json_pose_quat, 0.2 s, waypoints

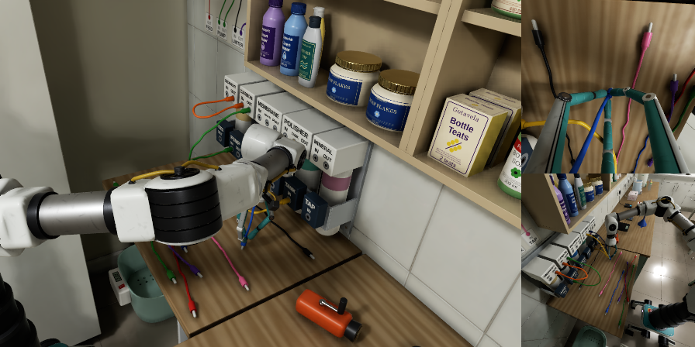R 610 -227 48, -2 8 -100, -87 48 5, 9, tips 0 -9 200, 10 5 200, -11 6 200. Base. Camera 126 -899 780, 51 67 -54, 82 -57 8
{"arm": {"position": [0.610, -0.227, 0.048], "rotation": [0.015, -0.507, 0.861, 0.040], "gripper": 0.009, "thumb": [0.000, -0.009, 0.200], "index": [0.010, 0.005, 0.200], "middle": [-0.011, 0.006, 0.200]}, "base": [0.000, 0.000, 0.000]}

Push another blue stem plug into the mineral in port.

{"arm": {"position": [0.610, -0.227, 0.047], "gripper": 0.008, "thumb": [0.000, -0.004, 0.200], "index": [0.011, 0.006, 0.199], "middle": [-0.012, 0.007, 0.199]}}
